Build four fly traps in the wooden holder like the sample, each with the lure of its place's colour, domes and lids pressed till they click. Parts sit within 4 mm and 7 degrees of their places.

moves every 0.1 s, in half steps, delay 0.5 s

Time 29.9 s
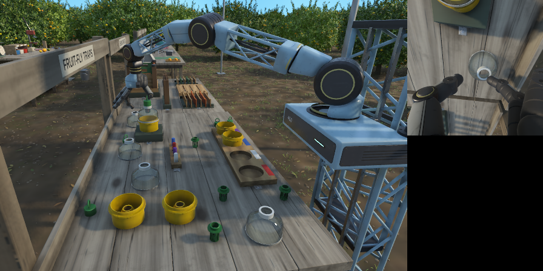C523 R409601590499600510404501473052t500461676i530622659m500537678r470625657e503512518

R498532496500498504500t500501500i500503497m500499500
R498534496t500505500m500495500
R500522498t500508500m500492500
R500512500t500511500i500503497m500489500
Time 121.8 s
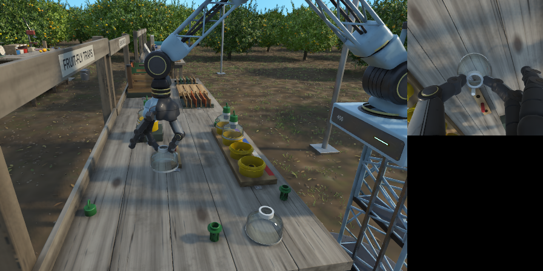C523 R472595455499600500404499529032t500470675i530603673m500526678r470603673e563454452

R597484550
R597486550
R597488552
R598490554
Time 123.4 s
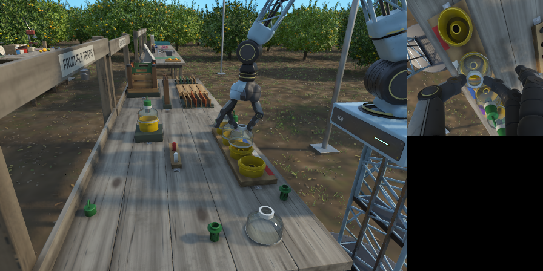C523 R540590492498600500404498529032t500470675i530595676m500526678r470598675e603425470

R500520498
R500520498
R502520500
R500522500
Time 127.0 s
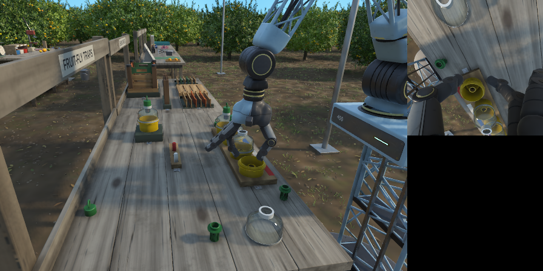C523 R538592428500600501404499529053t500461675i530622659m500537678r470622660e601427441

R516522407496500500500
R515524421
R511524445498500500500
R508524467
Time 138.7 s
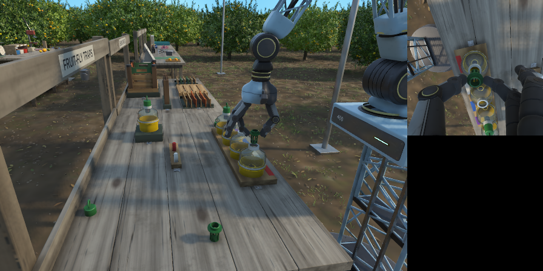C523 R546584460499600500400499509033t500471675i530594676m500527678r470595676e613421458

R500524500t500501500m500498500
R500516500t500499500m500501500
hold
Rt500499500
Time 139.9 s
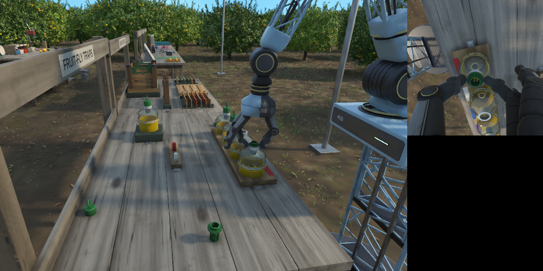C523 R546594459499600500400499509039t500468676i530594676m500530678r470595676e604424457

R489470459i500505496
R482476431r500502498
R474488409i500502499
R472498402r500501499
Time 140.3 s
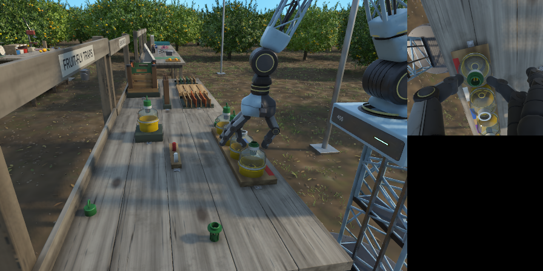C523 R546594459499600500400499509051t500462676i530617663m500536678r470618663e605424457

R466504400r500501499
R464510400e471520448
R462514402e466524446
R460516402e463528448
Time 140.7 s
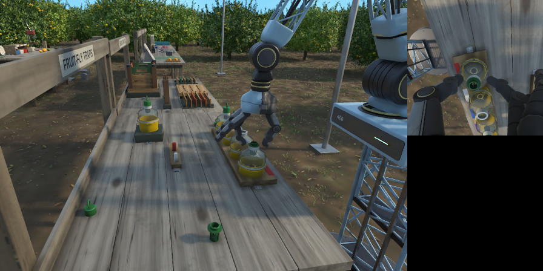C523 R544589449499600500400499509052t500462676i530624657m500536678r470623658e607423452

R456520405498500500500e461532450
R454522407
R452524409
R450526413
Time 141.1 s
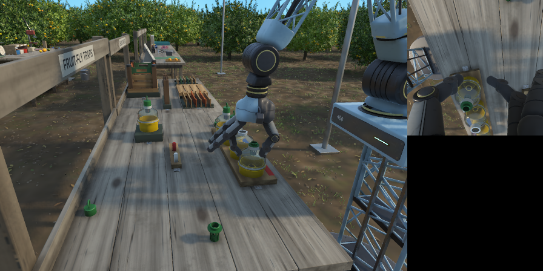C523 R537590428499600501400499509052t500462676i530625657m500536678r470624657e602427441

R446530415
R445534415
R447536423498500500500
R454536433
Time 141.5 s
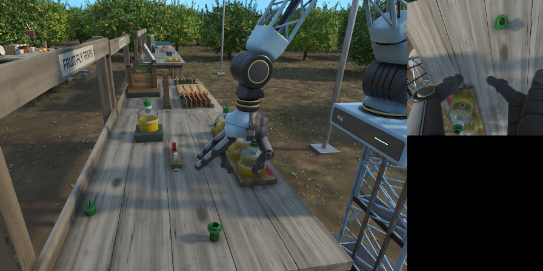C523 R528594408500600500400500509052t500462676i530625657m500536678r470625657e593434430

R463534450
R476532467
R487524485
hold
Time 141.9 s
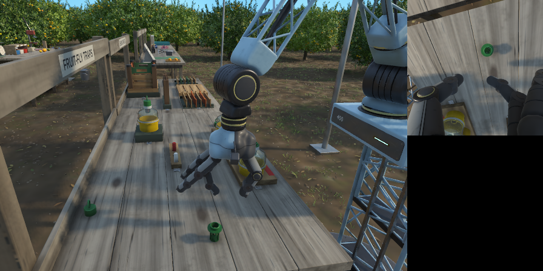C523 R517601390500600500400500509052t500462676i530625657m500536678r470625657e584445419

R500500500
hold
hold
R502522502
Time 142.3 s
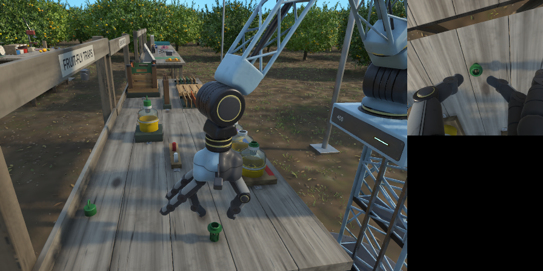C523 R510608380501600500400501509052t500462676i530625657m500536678r470625657e578452413

R504542504t500502500m500498500
R504546504t500505500m500495500
R502532502t500509500m500491500
R500514500t500511500m500489500
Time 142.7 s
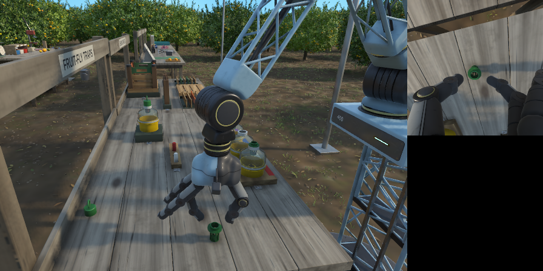C523 R510608380500600499400500509052t500462676i530625657m500536678r470625657e578452414

R500506500t500501500m500498500
Rt500504499i500498502m500494498r500497503
Rt500505498i500493506m500491497r500493506
Ri500491508r500493506
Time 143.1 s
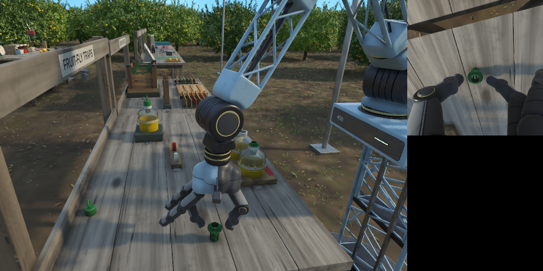C523 R510616380500600500400500509046t500464676i530625657m500534678r470625657e575456412

Rt500506499i500491507r500492506
R500496502i500492506r500492506
R500476502i500493505r500492506
R501454508i500497502r500492505
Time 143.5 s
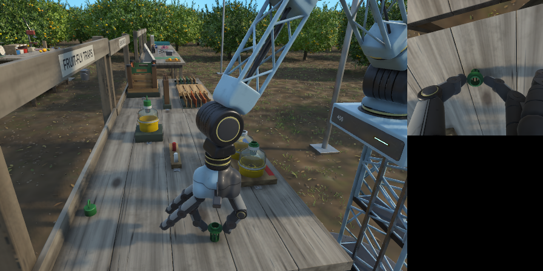C523 R511617380500600499400500509035t500469676i530624658m500527678r470623658e575457412

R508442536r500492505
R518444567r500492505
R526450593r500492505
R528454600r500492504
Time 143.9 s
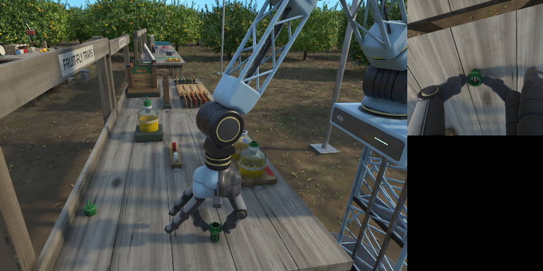C523 R511617381500600499400500509033t500470676i530610669m500527677r470614666e575456412

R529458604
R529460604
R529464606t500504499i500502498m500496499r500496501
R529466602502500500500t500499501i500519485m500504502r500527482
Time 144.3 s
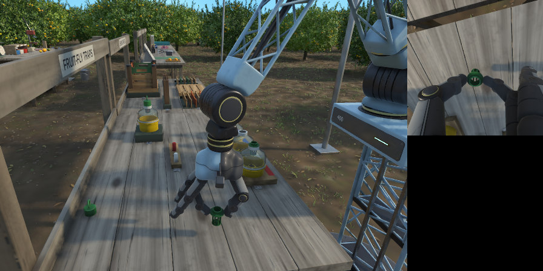C523 R513605390500600499400500509033t500470676i530606672m500527677r470604672e582446421

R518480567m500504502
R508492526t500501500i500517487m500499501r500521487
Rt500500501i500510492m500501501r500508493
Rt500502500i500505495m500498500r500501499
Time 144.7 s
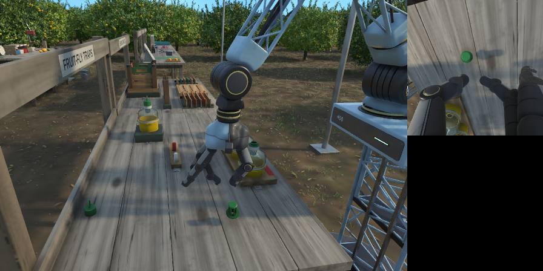C523 R519597412499600499400499509022t500475675i530605672m500520676r470597675e589436435

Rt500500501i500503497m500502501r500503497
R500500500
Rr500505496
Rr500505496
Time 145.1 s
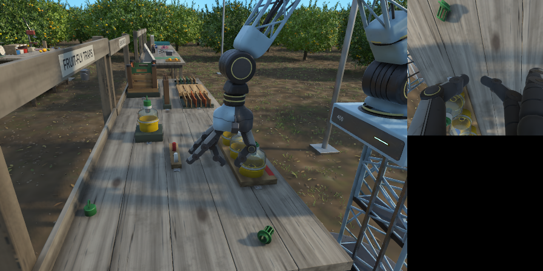C523 R522593423499600499400499509023t500475675i530620661m500521677r470623659e592433440

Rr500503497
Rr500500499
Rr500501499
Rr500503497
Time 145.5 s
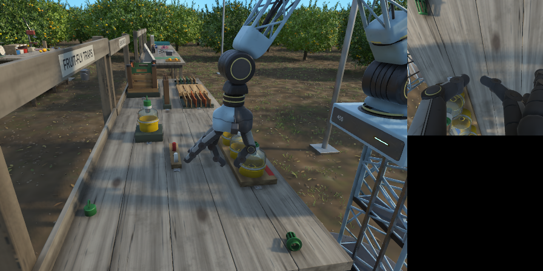C523 R522593423499600500400499509024t500475676i530624657m500522678r470622660e592433439

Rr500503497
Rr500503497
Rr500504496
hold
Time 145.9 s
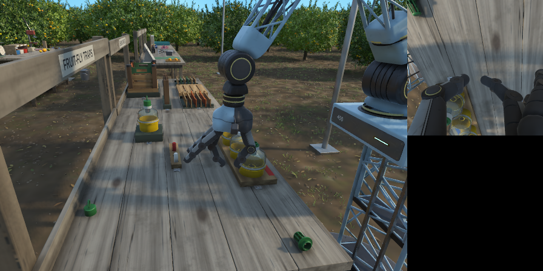C523 R522593423499600500400499509024t500475676i530624657m500522678r470622660e592433439

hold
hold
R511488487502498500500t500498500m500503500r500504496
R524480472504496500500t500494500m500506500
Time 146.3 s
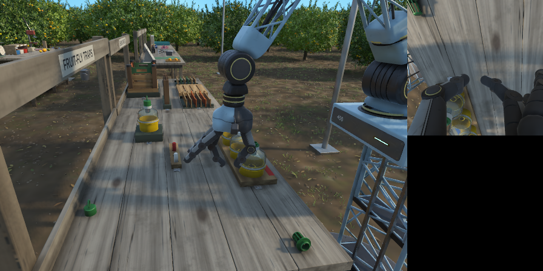C523 R522593423499600500400499509024t500475676i530624657m500522678r470621660e592433439

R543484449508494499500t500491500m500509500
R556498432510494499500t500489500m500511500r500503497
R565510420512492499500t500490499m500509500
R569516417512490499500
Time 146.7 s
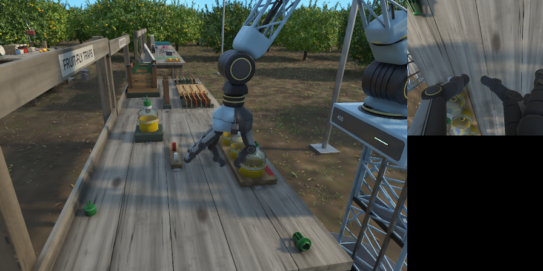C523 R522593423499600500400499509024t500475676i530624657m500522678r470622659e593433439

R571522417514490499500r500503497
R569526417514492499500t500499500
R567528418512492499500
R567530420512490499500
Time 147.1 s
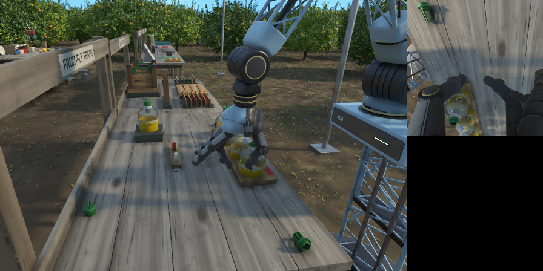C523 R531591412500600505400499505043t500466676i530624657m500532678r470622660e600431430

R567536422512490499500r500503497
R565540422512490499500
R558544432510492499500
R547542445508494501500r500503497
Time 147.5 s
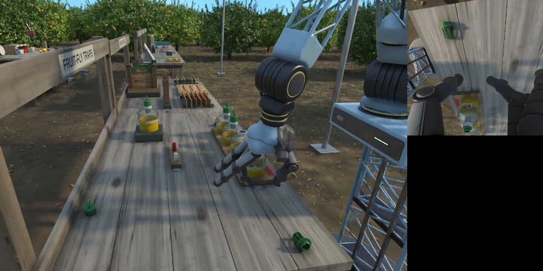C523 R546596395499599515400499498052t500461676i530624657m500536678r470621660e606433415

R532538462504496502500
R519532477502498500500r500503497
R507518492r500503497
Rr500503497
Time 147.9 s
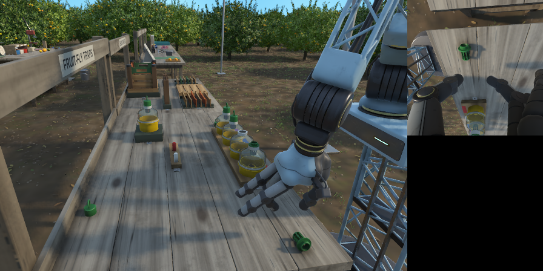C523 R560603379498597524400500491052t500461676i530624657m500536678r470620661e610440399

Rr500503497
hold
R498504502500498500500r500505496
R500518502500494500500r500506495
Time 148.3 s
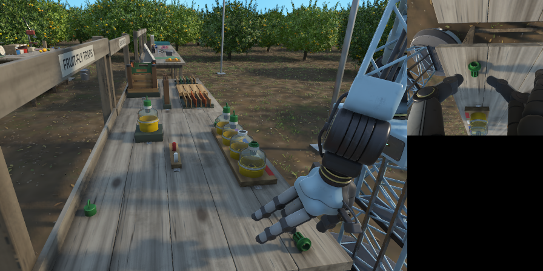C523 R566611372497596527401500489052t500461676i530624657m500536678r470618663e611445391

R500532504500492500500
R500542504500492500500r500505496
R500542504t500501500m500498500r500506494
R500534502t500505500m500495500
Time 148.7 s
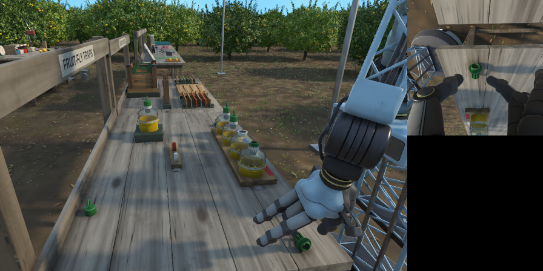C523 R566611371497596527401500489052t500461676i530624657m500536678r470615665e611445392

R500522500t500508500m500491500
R500512500t500511500m500489500
Rt500501500m500498500r500501500
Rt500504499i500497503m500494498r500498502
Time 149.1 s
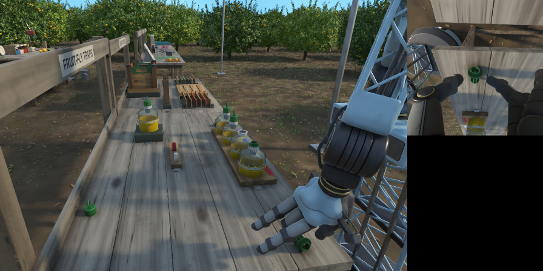C523 R566618372496596527401500483052t500461676i530624657m500536678r470620661e609449387

Rt500505498i500493506m500491497r500493506
hold
Rt500506499i500492506r500492506
R500494500i500492506m500494499r500492506
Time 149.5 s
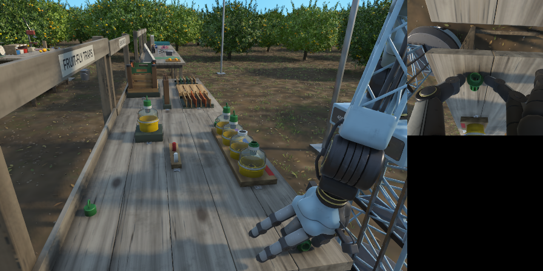C523 R566623372496596527401500484036t500469676i530624657m500528678r470624657e608452385

R500474502i500492506r500492506
R499450512496496500500i500492505r500492505
R493434543486490497500i500492505m500492498r500492505e517436573
R485432575476482494500i500492505r500492505e510426600
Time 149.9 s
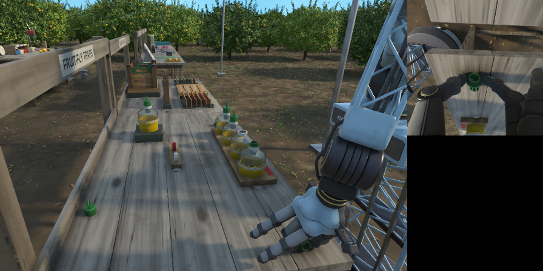C523 R566622372496596527401500484034t500469675i530618663m500526677r470619662e608452385

R481444583476480494500i500492505r500492505e501434606
R483456575478484493500t500506499r500492504e492450599
R486464567480486493500r500492504e488460593
R486466565480484493500e486466591
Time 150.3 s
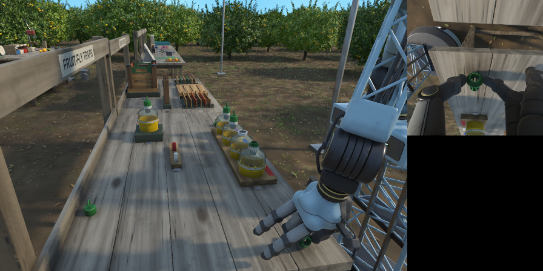C523 R566616374495597525402500481034t500470676i530608669m500527678r470609668e610444393

R488470565481484491500e486472587
R486472561481486491500e487478581
R486472561481486491500e491482575
R484470565481484491500e492484569
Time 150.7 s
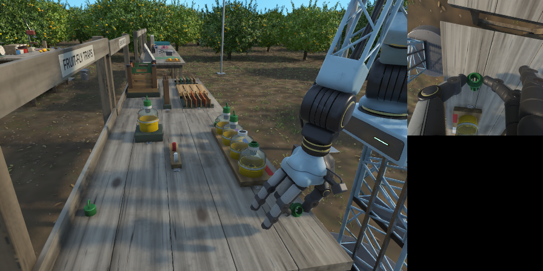C523 R562605389497600507405500469033t500470676i530600675m500526678r470600674e609432414

R486472569481482489500e492490561
R484472571479482487500e491494549
R483472573479482485500e484500539
R481470575479482485500e477502544
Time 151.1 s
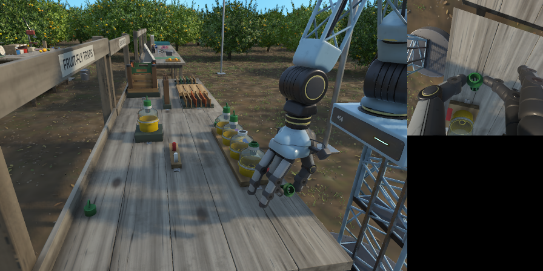C523 R559598402503600493409500459033t500470676i530599675m500526678r470596676e607427431

R481472577479480485500e469506548
R479472581479480483500
R478470594477478479500
R473466604474474476500
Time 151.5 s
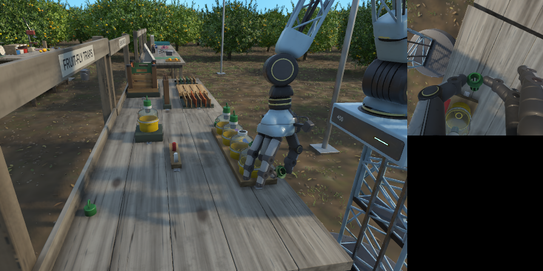C523 R556592416512597480415500448033t500470676i530599675m500526678r470596676e605425443

R471468616472470472500
R468470622474470468500
R468474624476470465500e399570555
R468478624476468465500e399580553
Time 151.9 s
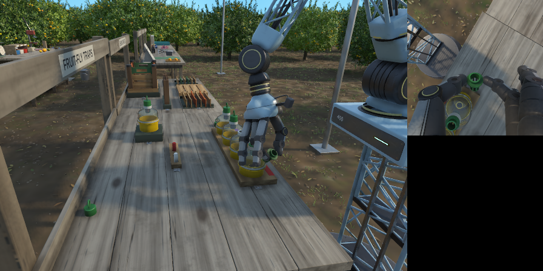C523 R552586432526591468423499436033t500470676i530599675m500526678r470596676e598427453

R470488620478468463500
R471498614482470463500
R475516604486472465500
R478532590488476469500
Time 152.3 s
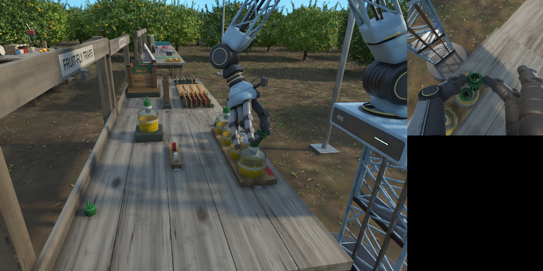C523 R547578456550576459437499422033t500470676i530599675m500526678r470596676e580438465

R484542561493482478500
R492544531497490488500
R499530508
R500514500
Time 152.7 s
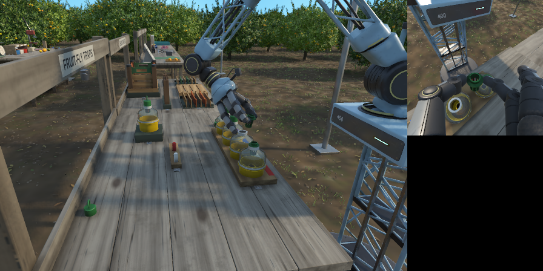C523 R541575481574555462455499411033t500470676i530599675m500526678r470596676e562457477

R500504500502498500500
hold
hold
R500506500504498502500
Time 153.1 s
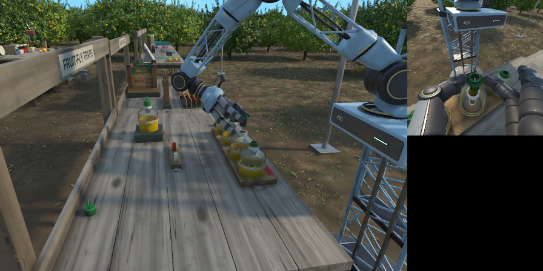C523 R539583492584543467464499407033t500470676i530599675m500526678r470596676e552470482

R500514500506496502500
R500518498506496500500e489512485
R498520498
R500522500
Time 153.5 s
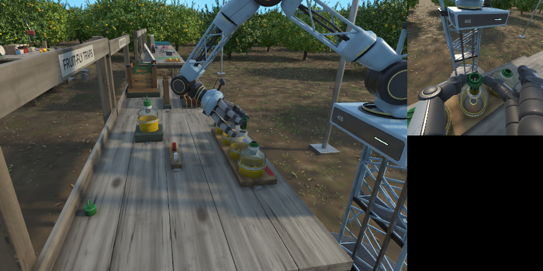C523 R539584492585543468465500406033t500470676i530599675m500526678r470596676e552470481

R500526500
R500532500
R500532500t500505498m500493498r500499500
R500526500t500502499m500497499
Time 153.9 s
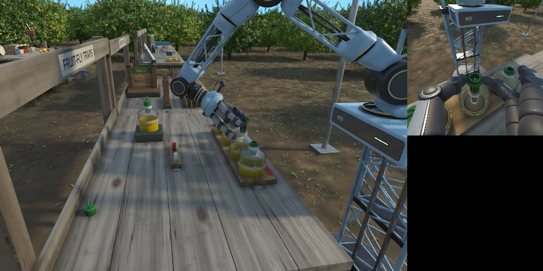C523 R538587492585544471467503406033t500470676i530599675m500526678r470596676e551472479

R500518500t500499500m500501500r500501500
Rr500501500
R502502500t500499500
Rt500499500m500501500
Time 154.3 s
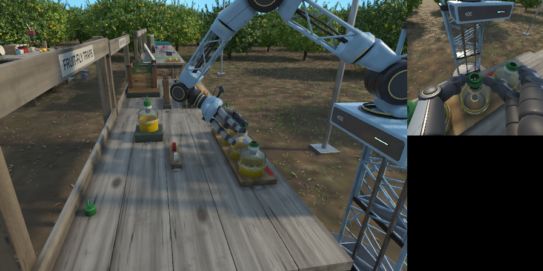C523 R538593492585544472467503406033t500470676i530599675m500526678r470596676e548476480

Rt500497500m500502500
Rt500493500i500506497m500507500r500507497
Rt500493500i500514491m500508500r500517490
Ri500518488m500506500r500520487
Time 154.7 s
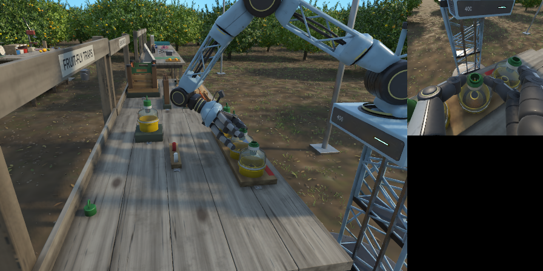C523 R538596492585544472467503406036t500469676i530599675m500528678r470596676e547477480

Ri500515489r500519487
R500490500i500511491r500513490
R498468500i500508493r500508493
R484454503503502508500t500504500i500506495m500497500r500505496
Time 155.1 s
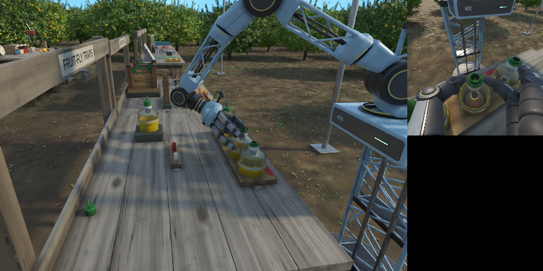C523 R538596492585544472467503406044t500465676i530603673m500532678r470600675e547477480

R458460507505504520500t500507500m500493500
R435476510510506529500t500510500m500490500e521464491
R423490511512506533500t500502500m500497500r500499501e517472489
R421500511514506537500t500505499i500497503m500493499r500496503e517474491
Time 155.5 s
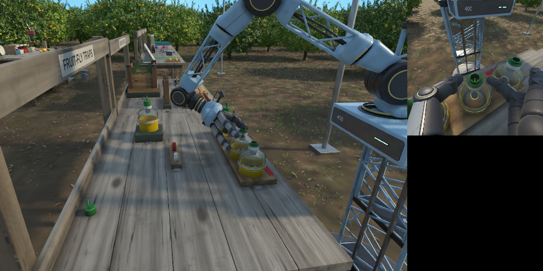C523 R538595492585544472467503406052t500461676i530620661m500536678r470621660e548475480

R421506513514506537500t500502500i500499500m500498500r500499500e516476493
R421508513514508537500t500501500i500500499m500499500r500501499e513478491
R421512511514508537500t500504499i500499500m500496499r500500501
R421516511516506537500t500502500i500502498m500499500r500502499
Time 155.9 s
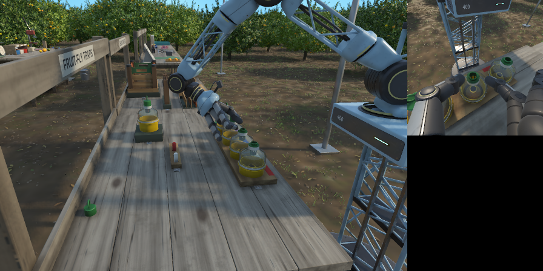C523 R528588494577558472463503407038t500468676i530625657m500529678r470625657e553468479

R421518511518506537500i500501500m500498500r500499500
R421520511519506539500t500504499i500498502m500494499r500498502
R421522511517506539500t500501500i500501500m500500501r500501499
R421526511518506537500t500502500i500499501m500497500
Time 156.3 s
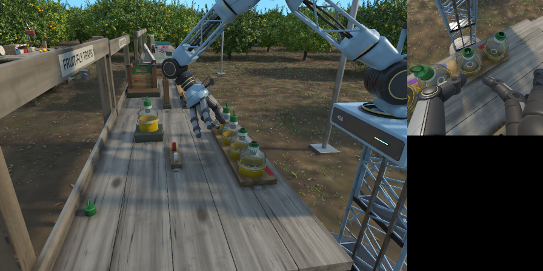C523 R511589496558577475458502409034t500470676i530623658m500526678r470624657e555464477

R421532511518506537500t500500501i500502498m500503501r500504496
R424534509518506535500
R435536510518506533500e494504472
R446538507516504527500r500504496
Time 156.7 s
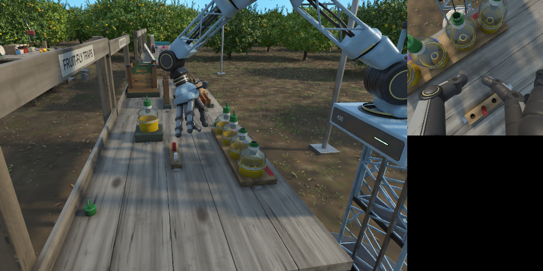C523 R494593498535592483454501411026t500473675i530623658m500522677r470621661e557462475

R464536502511502519500r500503497
R480528503
R492516503502500506500
Rr500503497
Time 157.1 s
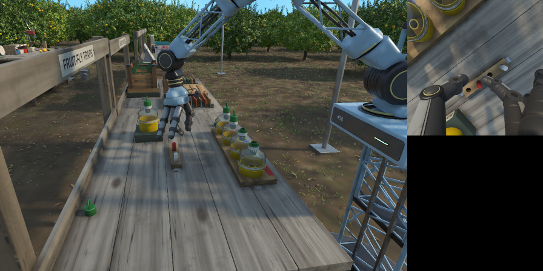C523 R477599501512599494449500414028t500473676i530624657m500524678r470621660e556463471

hold
hold
R502520500r500503497
R502540500t500502500m500498500r500505495
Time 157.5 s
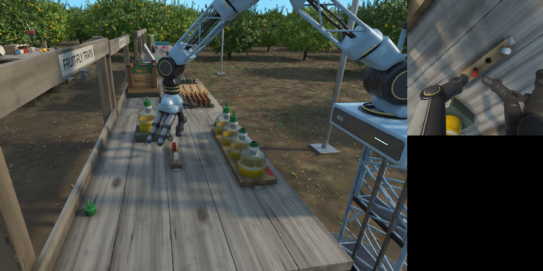C523 R470606502501600500448500415028t500473676i530625657m500524678r470620661e554465469

R500544500t500505500m500495500
R500530500t500505500
R500514500t500505500m500495500
Rt500505500m500495500
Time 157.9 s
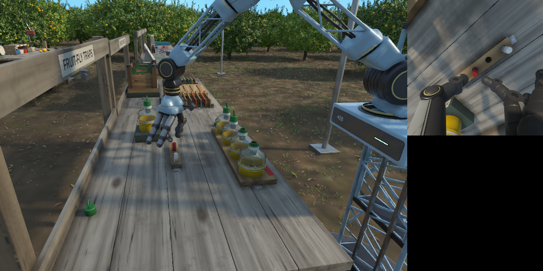C523 R470606501500600500448500415028t500473676i530625657m500524678r470619662e554465469

Rt500505500m500495500
Rt500505500m500495500
Rt500501499m500498499
Rt500503498i500497503m500494497r500504496
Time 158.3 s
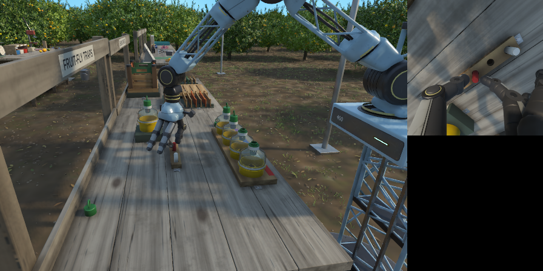C523 R470614502500600500448500415020t500477676i530625657m500520678r470619662e551469470

R500496498t500505498i500493506m500490496r500499500
R502476498i500493506m500491497r500495504
R504452498i500492506r500494504
R521428491i500492506r500496503
